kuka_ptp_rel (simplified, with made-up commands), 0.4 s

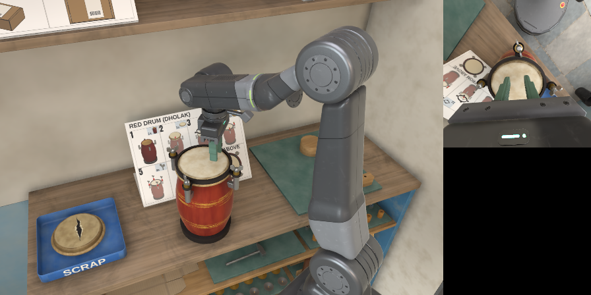R joints -7 22 88 0 70 -25, 499 -13 321, 0 -1 -100, -53 85 0, 30. Torso joints 474. Base. Camera -112 510 967, 59 -52 -62, -66 -75 0

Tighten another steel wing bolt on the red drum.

PTP_REL {A1 -3.03, A2 10.63, A3 -15.62, A4 0.38, A5 4.94, A6 -23.23}
